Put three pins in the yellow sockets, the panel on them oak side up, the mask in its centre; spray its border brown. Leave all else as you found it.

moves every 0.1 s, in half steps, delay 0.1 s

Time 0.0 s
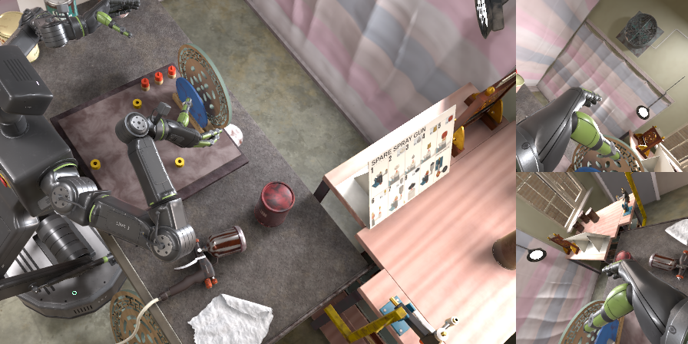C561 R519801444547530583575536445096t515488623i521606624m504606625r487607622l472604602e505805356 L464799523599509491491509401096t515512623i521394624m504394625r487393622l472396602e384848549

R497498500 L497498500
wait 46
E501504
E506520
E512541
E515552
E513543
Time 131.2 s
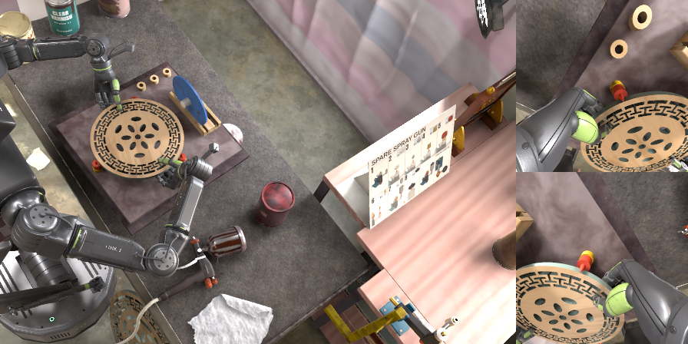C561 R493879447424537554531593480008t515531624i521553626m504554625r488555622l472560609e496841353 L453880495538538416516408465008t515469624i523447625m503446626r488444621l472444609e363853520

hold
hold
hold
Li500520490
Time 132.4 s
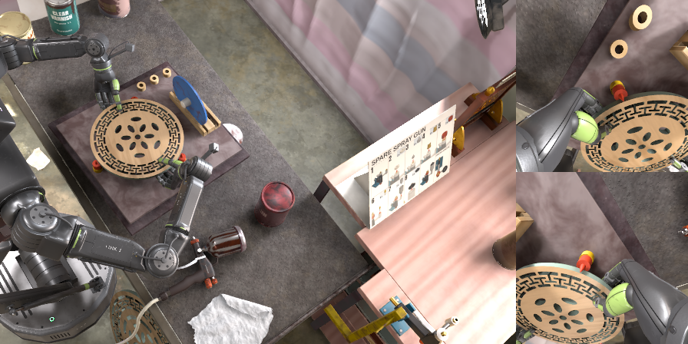C561 R493879447424537554531593480010t514529625i520554626m504555625r488556622l472560609e496841353 L453880495538538416516408465010t515470625i522445626m503445626r487443622l471444609e363853520

Rt500492500i500514501m500508500r500509500l499508500 Lt500508500i500490500m500489500r500493499l500491500
Rt501495500i500513499m500510500r500509499l500509500 Lt500504500i500488500m500487500r500493499l501488500
Rt501501500i500506499r500507500l500505500 L498500499t500499500i499493499m500493499r501494500l501490500
Rr499503500 Lm501499499l501496500
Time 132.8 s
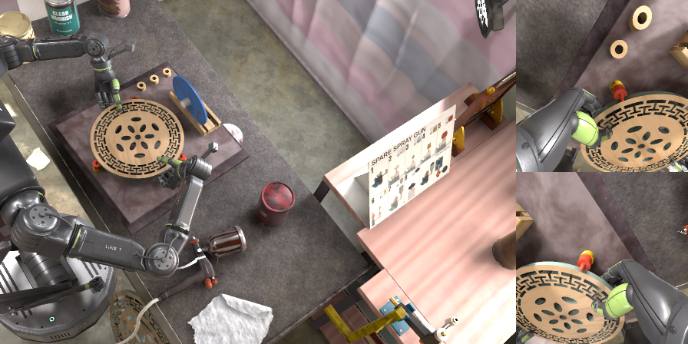C561 R493879447424538554531593479027t514523624i521566626m504563625r488564622l472568609e497841353 L453879495539539416517408465027t515476625i522435626m503434626r487436621l471435609e363853520

Rt500504500 Li500501500
Rt500502500 Lm500502500
R509498492 L493498510m500501500
R524498481 L484498528
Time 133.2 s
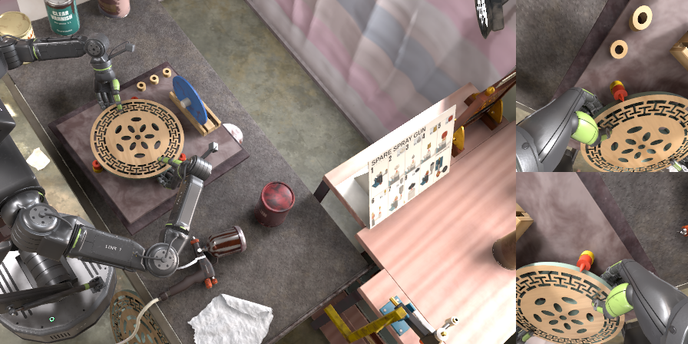C561 R493879447424538554531593479025t515527624i521567625m504567625r487567622l472569609e497841353 L453880495539539416517408465025t515473625i521433625m504433625r488433622l472431609e363853520

R540496470 L475496546
R548494463t500499500i500501500m500501500r500501500l500501500 L471492558t500501500i500499500m500499500r500499500l500499500
R549478454500506500500t500487500i500513500m500513500r500511500l500513500 L472484557502506497500t500513500i500487500m500487500r500489500l501490500
R549458444500514503500t500475500i500525500m500525500r501518501l500523499 L476478549510516493500l501490500
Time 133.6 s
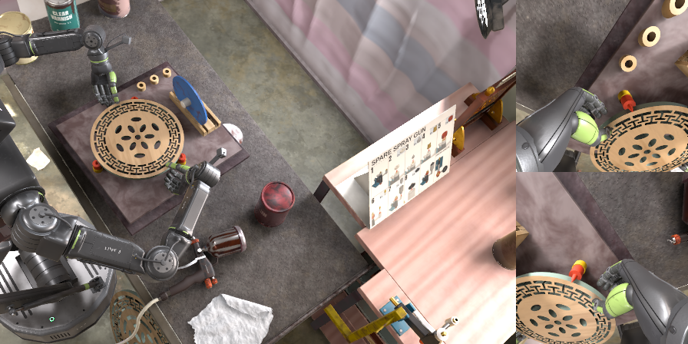C561 R501878441424538554531593479025t515527624i521567625m504567625r487567622l472569609e497839351 L449879504539539416517408465025t515473625i521433625m504433625r488433622l472431609e360851522

R537438440501524506500t500470500i500532500m500531500r501527501l498527495 L483474532516524489500r500491500l501492500
R518426443502530507500t500477499i500523499m500525499r500524500l501519494 L493474512517528488500r500496500l500495500
R505420446502534507500t500484498m500515500r500517498l501511494 L497476500520530487500
R500418450502536507500i500505498r500511498 L501478496520530487500
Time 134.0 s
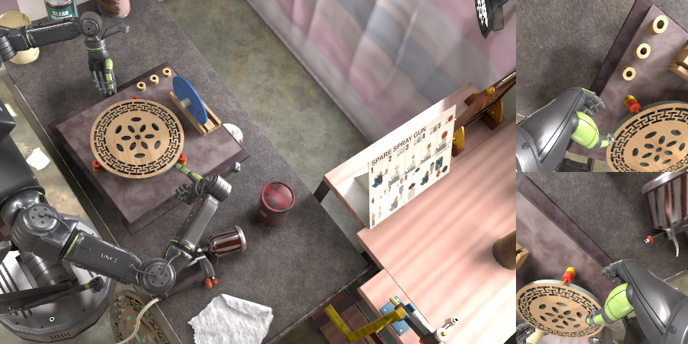C561 R509867430433535565525594475090t515496625i521601626m503600626r488596623l471599605e495834339 L445875512528544415504411455050t515486625i521421625m504421625r488421622l473419609e359847523

R501420456502536507500i500503499m501502500r500506499 L501478496520530487500
R500424460502536507500l500499501 L501478496518530486500
R500426467504536508500 L501478496518530486500
R499430472504534508500l500500501 L501478496520530487500
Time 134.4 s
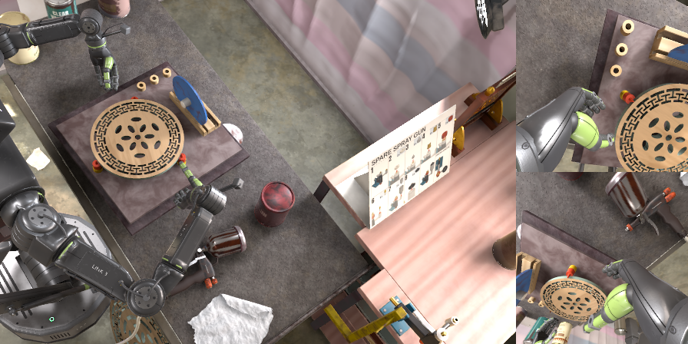C561 R510850421451531582513595471096t515488623i521606624m504606626r488607621l472604602e491827325 L445871511514554417484419444050t515486625i521421625m504421625r488420622l473418609e361845524

R500434477502534507500l500501499 L501478496520530487500
R498436479501534508500 L500478497518530486500
R498438483501534508500 L498478496518530486500
R498442486502536507500 L498478496518528486500
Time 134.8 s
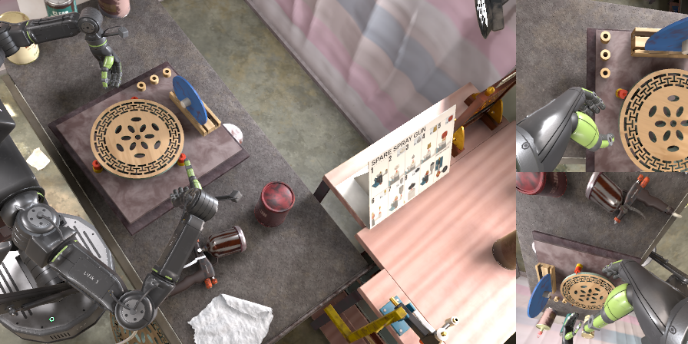C561 R511836416473527592500596472096t515488623i521606624m504606626r488607621l473601604e486821317 L445867511502565424463430439050t515486625i521421625m504421625r488420622l473418609e362843525

R498442489502536507500 L499478494517528488500
R499442492502536507500 L499478494518530489500
R499444494502534507500 L499478494520530487500
R499446494504534508500 L499480494518530486500
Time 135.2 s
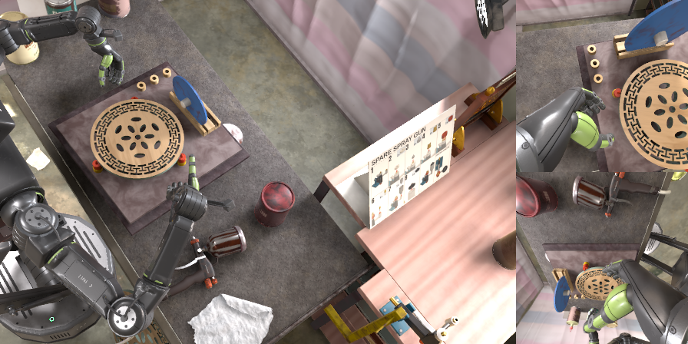C561 R512824414497525597487596475096t515488623i521606624m504606626r488607621l473601604e484818314 L445863510493575434444442441050t515486625i521421625m504421625r488420622l473418609e363841526

R496446495502536507500 L498478496518530486500
R496444495502536507500e508484506 L496478495518530486500
R497444498502536507500e508486513 L496478495518528486500
R498446499502536507500e513486520 L498480493518528486500
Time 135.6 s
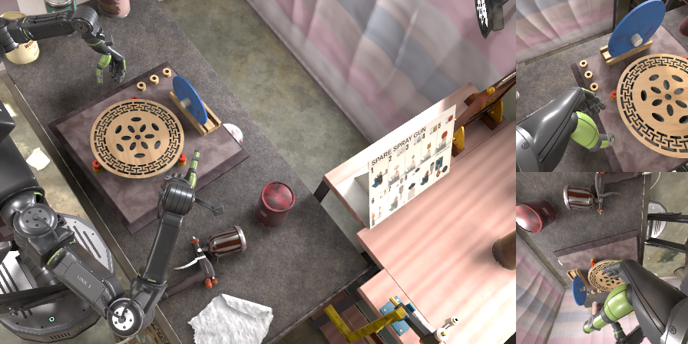C561 R513812413521524595476595481096t515488623i521606624m504606626r488607621l473601604e484815314 L445859510488584447426457448050t515486625i521421625m504421625r488420622l473418609e362839526

R498446499502536507500e516484525 L498480493520530487500
R498444496501536508500 L498478493520530487500
R497444498502534507500 L498478493518530486500
R498444499502534507500 L496478495518530486500
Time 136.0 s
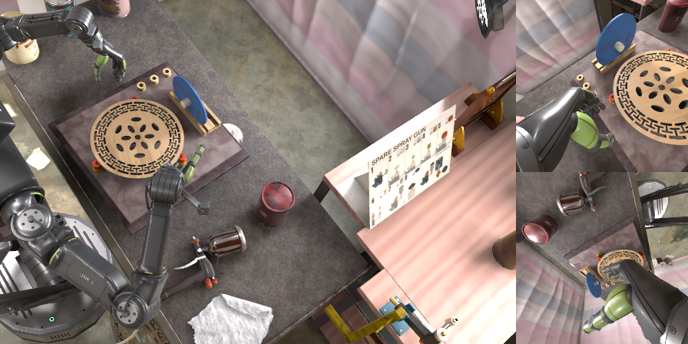C561 R514801412544524586467594490096t515488623i521606624m504606626r488607621l473601604e488811319 L445855509486592463413471461050t515486625i521421625m504421625r488420622l473418609e361838527

R498450499502534507500 L496480495518530489500
R498456499502530507500 L499482494518528489500
R498464499502524504500 L503484490520530487500
R498474499500516503500 L506486489521528488500
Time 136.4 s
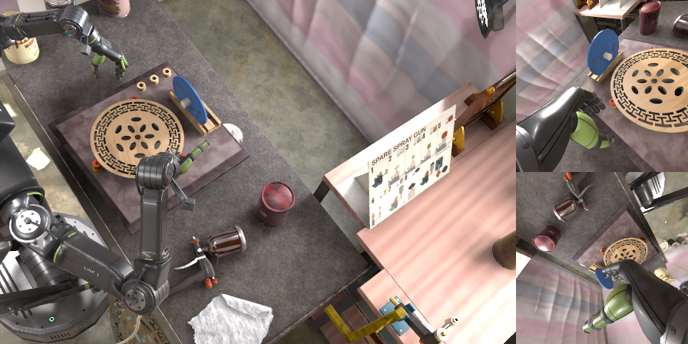C561 R515791411562525574461592501096t515488623i521606624m504606626r488607621l473601604e492806326 L445852508489597479404484478050t515486625i521421625m504421625r488420622l473418609e361837527

R498484499500510503500 L508488489521528488500
L511490488521528488500
L515494486523528490500
L519496484526526489500
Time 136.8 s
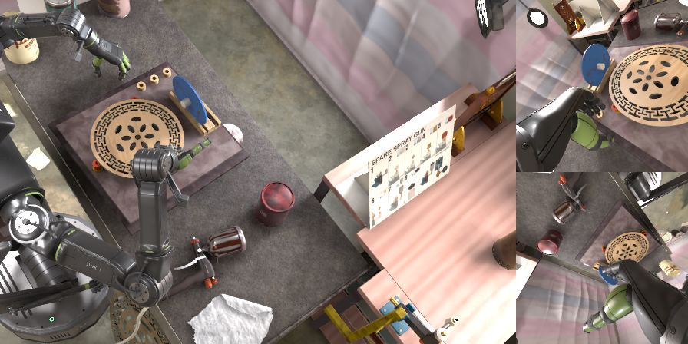C561 R515787411568526569460591504096t515488623i521606624m504606626r488607621l473601604e493804330 L447850507495600496400495498050t515486625i521421625m504421625r488420622l473418609e361836527

L521498486526526489500
L524500485526526489500
L528502483524524491500
L530504483527524490500
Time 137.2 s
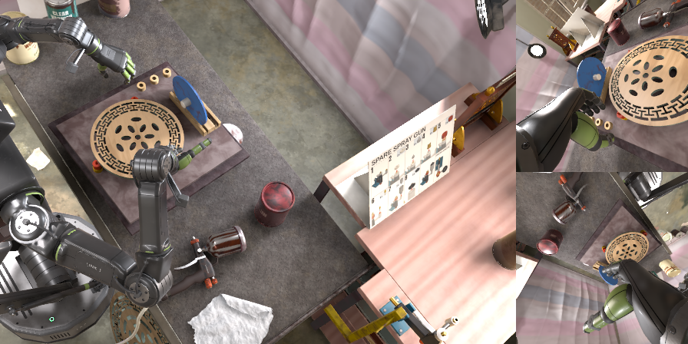C561 R515787411568526569460591505096t515488623i521606624m504606626r488607621l473601604e493804329 L452849505504599516402501517050t515486625i521421625m504421625r488420622l473418609e365837527

L532508481529524492500
L534510481529522492500e526502495
L540512480527522490500e528504493
L541514478528522489500e529508492
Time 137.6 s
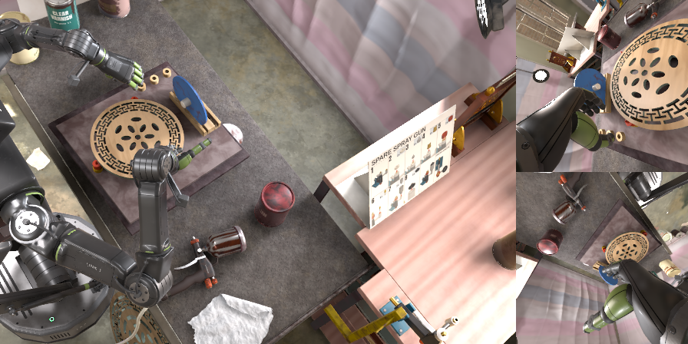C561 R515787411568526569460591504096t515488623i521606624m504606626r488607621l473601604e493804329 L460851501514593534406502534050t515486625i521421625m504421625r488420622l473418609e370838526

L540516480530520490500
L540514480530520490500
L542514481530522490500
L542516481530522493500
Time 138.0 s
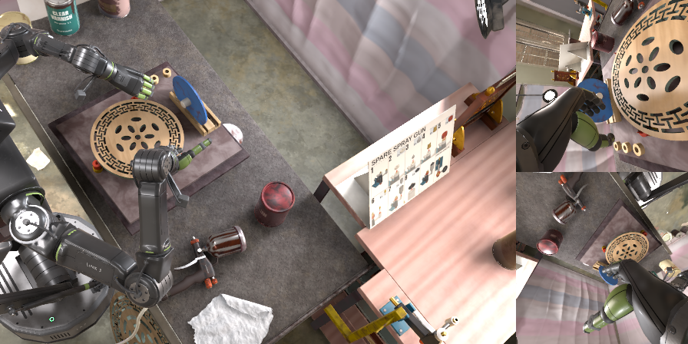C561 R515788410568526569460591504096t515488623i521606624m504606626r488607621l473601604e493804329 L470854498527582550413499549050t515486625i521421625m504421625r488420622l473418609e377839524

L539516482529520492500
L542516481530522490500
L540518483530522490500
L539516482530522490500
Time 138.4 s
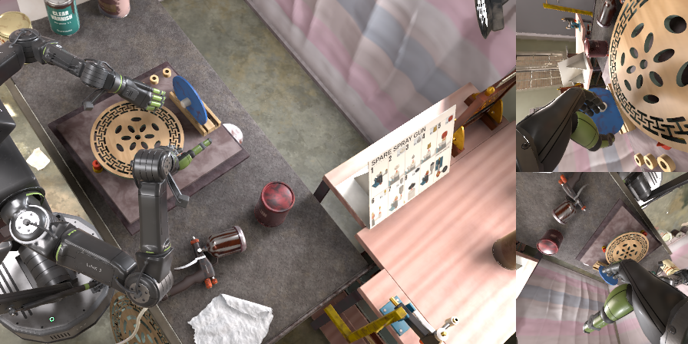C561 R515788410568526569460591505096t515488623i521606624m504606626r488607621l473601604e493804329 L480857494541567562421492561050t515486625i521421625m504421625r488420622l473418609e383842521

L539518482529522492500
L540516483529520492500
L538514486527520490500
L532512487524518491500
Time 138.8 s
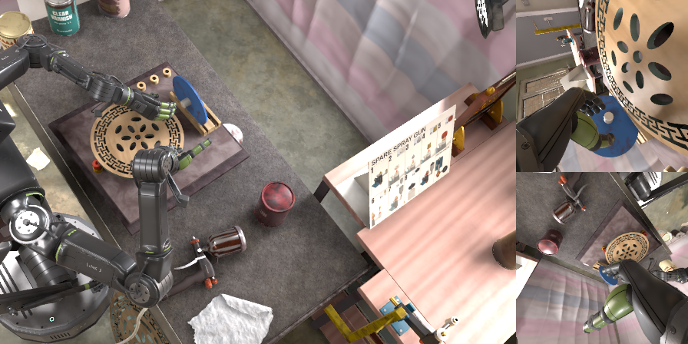C561 R515787410568526569460591505096t515488623i521606624m504606626r488607621l473601604e493804329 L490861490555550567431482570050t515486625i521421625m504421625r488420622l473418609e388844518

L526510489519514494500
L516506492514510495500
L508502496508506496500
hold
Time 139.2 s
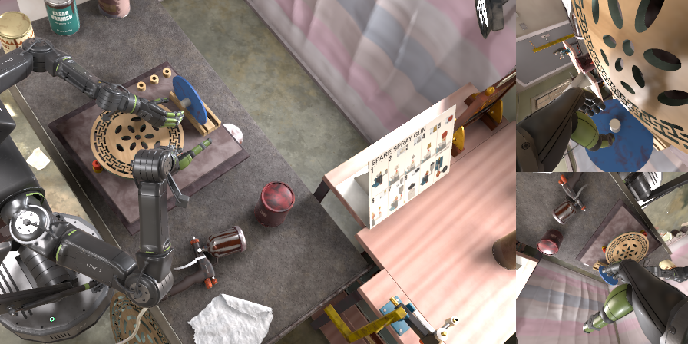C561 R515788410568526569460591505096t515488623i521606624m504606626r488607621l473601604e493804329 L497863488564537567437474574050t515486625i521421625m504421625r488420622l473418609e391845516

hold
hold
hold
L496496502
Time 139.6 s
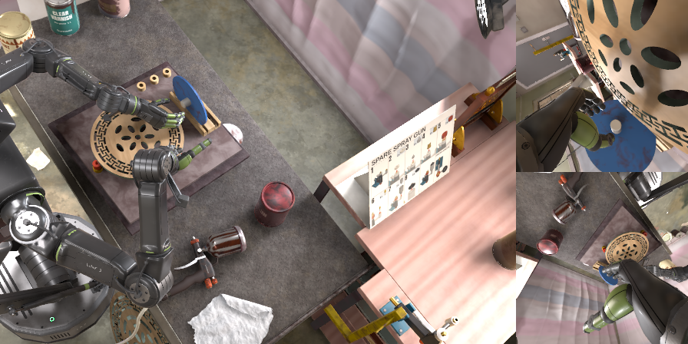C561 R515787410568526569460591505096t515488623i521606624m504606626r488607621l473601604e493804329 L497863488565536567438474574050t515486625i521421625m504421625r488420622l473418609e391845516

R496498502 L495496504
hold
hold
hold
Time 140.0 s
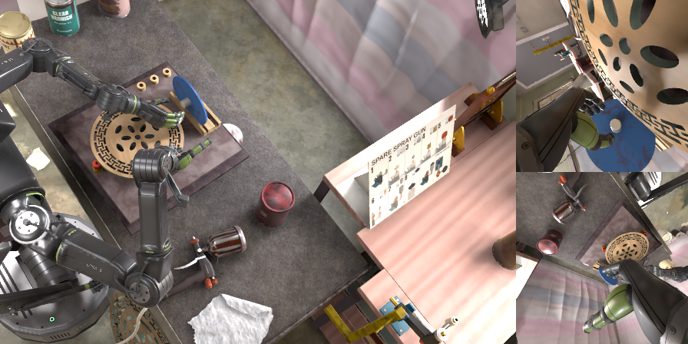C561 R515788411568526569460591505096t515488623i521606624m504606626r488607621l473601604e493804330 L497863488565536567438474574050t515486625i521421625m504421625r488420622l473418609e390845517

hold
hold
hold
hold
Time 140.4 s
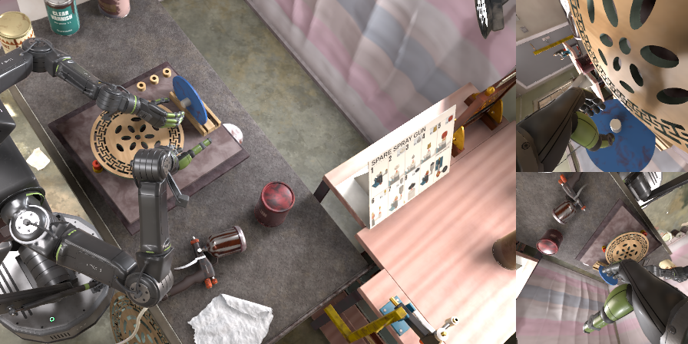C561 R515788411568526569460591504096t515488623i521606624m504606626r488607621l473601604e493804330 L497863488565536567438474574050t515486625i521421625m504421625r488420622l473418609e390845517

hold
hold
hold
hold
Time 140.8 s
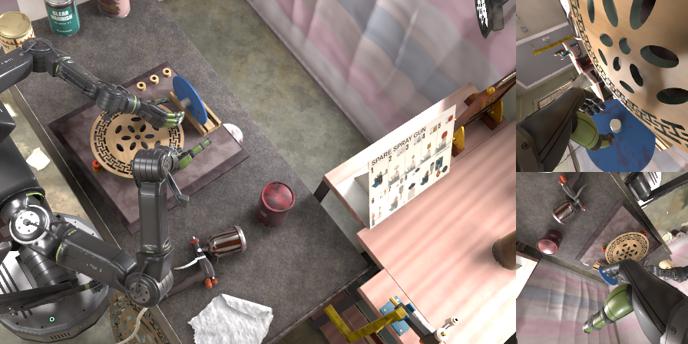C561 R515788411568526569460591505096t515488623i521606624m504606626r488607621l473601604e493804330 L497863488565536567438474574050t515486625i521421625m504421625r488420622l473418609e390845517

hold
hold
hold
hold
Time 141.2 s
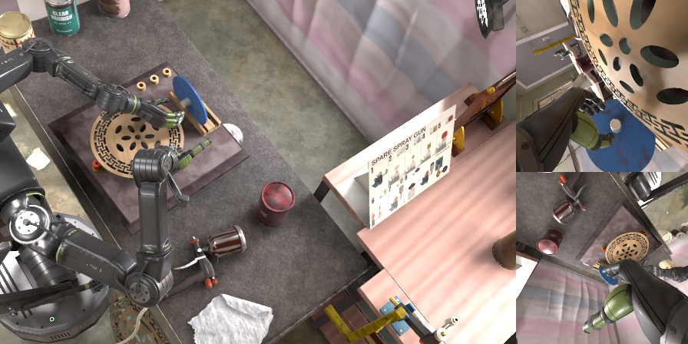C561 R515788411568526569460591505096t515488623i521606624m504606626r488607621l473601604e493804330 L497863488565536567438474574050t515486625i521421625m504421625r488420622l473418609e390845516

L505506514501502498500
L512514527504502495500
L519516534
L523514532
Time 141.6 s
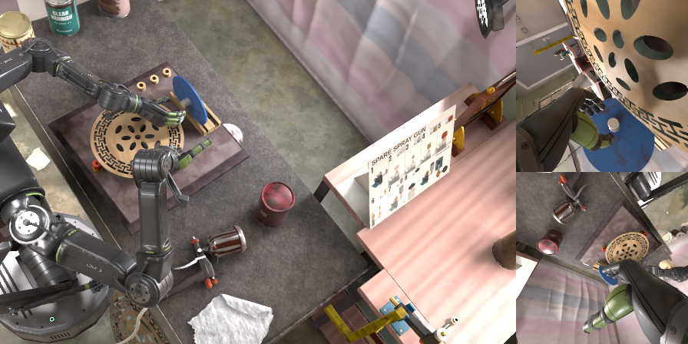C561 R515788411568526569460591505096t515488623i521606624m504606626r488607621l473601604e493804330 L499864491566534567438474574050t515486625i521421625m504421625r488420622l473418609e389846517

L522510527
L517508520t500493500i500506500m500506500r500506500l500506500
L512504514t500486500i500512500m500512500r500512500l500512500
L507502510i500512500m500512500r500512500l500512500
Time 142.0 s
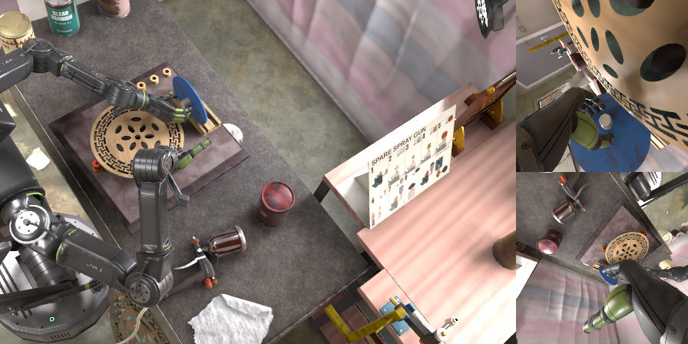C561 R515788411568526569460591505096t515488623i521606624m504606626r488607621l473601604e493804330 L504867497566534567438474574047t515484625i521422626m504422625r488422622l473419609e391845516

Lt500489500i500511500m500511500r500511500l500511500
L499498502t501493498i499505499m500502499r500506500
Lt502484494i499508497m500503498
Lt503476491i499512496m500506497
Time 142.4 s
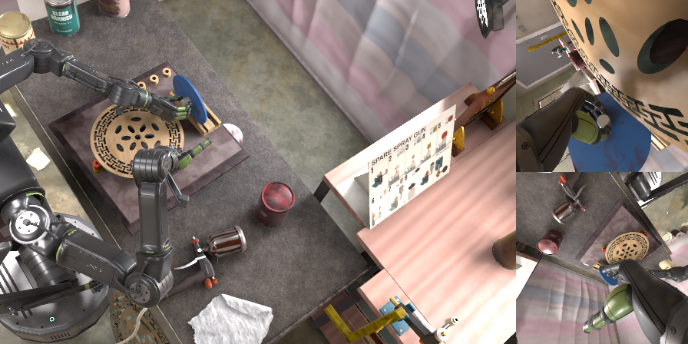C561 R515788411568526569460591505096t515488623i521606624m504606626r488607621l473601604e493804330 L505868498566534567438474574023t515472625i521434626m504434626r487436622l472434609e391845516

Lt502475490i499514495m500508497
Lt502475490i499516495
Lt503474490i499518494m501510497r500502500l500502500
Lt502481494i500515496m501509498
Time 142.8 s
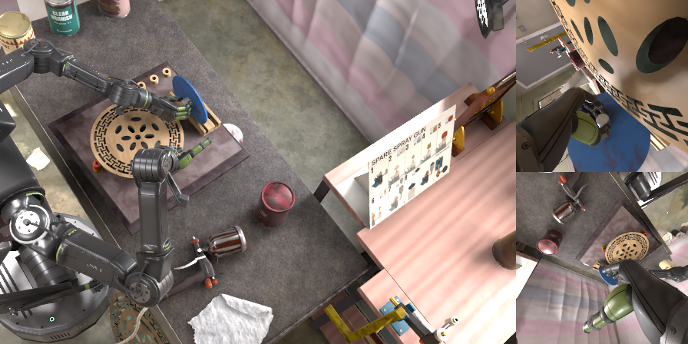C561 R515788411568526569460591504096t515488623i521606624m504606626r488607621l473601604e493804330 L505868498566534567438474574020t515468623i521434625m503433625r488437622l472435609e391845516

Lt501483495i500513497m501508498
Lm501507498
Lt501483495i499511497
Lt501485495i499510497m500506498
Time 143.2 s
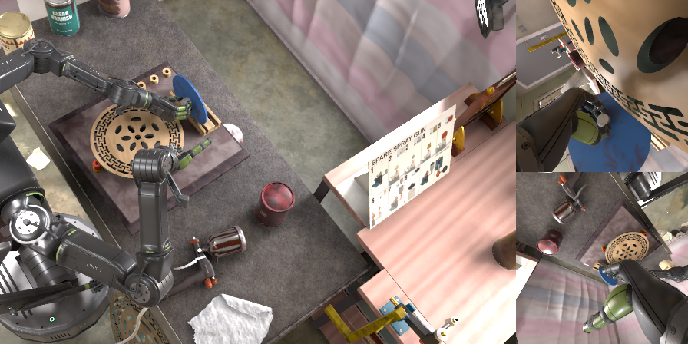C561 R515788411568526569460591505096t515488623i521606624m504606626r488607621l473601604e493804330 L505868498566534567438474574020t515469624i522435626m504434625r488439622l472437609e391845516

Lt500486496i499509497
Lt500487496m500505498
hold
hold
